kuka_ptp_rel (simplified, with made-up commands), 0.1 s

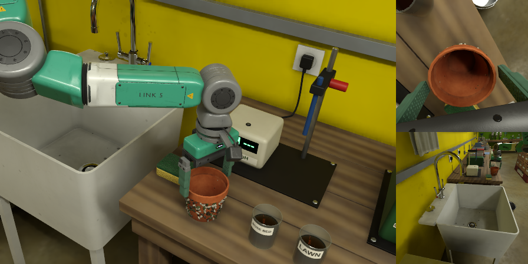R joints 8 -53 91 84 53 -87 -118, -397 -320 403, 0 1 -100, -25 97 1, 110. Torso joints 359. Base. Camera -927 -14 945, 73 -38 -57, -41 -91 8

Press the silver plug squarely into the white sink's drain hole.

PTP_REL {A1 1.39, A2 0.34, A3 -1.02, A4 2.86, A5 -0.42, A6 -0.81, A7 1.01}
